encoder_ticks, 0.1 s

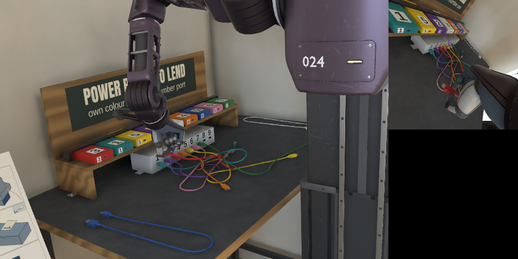R joints 52 113 -118 125 -114 67 9, 9 -454 964, 0 0 -100, -98 -18 0, 3, tips 14 28 90, 15 48 92, 6 38 53, -8 35 47, -18 35 43. Torso joints 813. Base. Camera 752 205 1322, -76 -58 -29, -58 81 -9
2635,3337,707,3466,752,2813,2154,3,14,28,90,15,48,92,6,38,53,-8,35,47,-18,35,43,813,0,0,2048

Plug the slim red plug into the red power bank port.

2609,3302,753,3458,745,2829,2142,0,16,36,86,17,39,87,6,38,53,-8,34,48,-18,35,43,814,0,0,2048
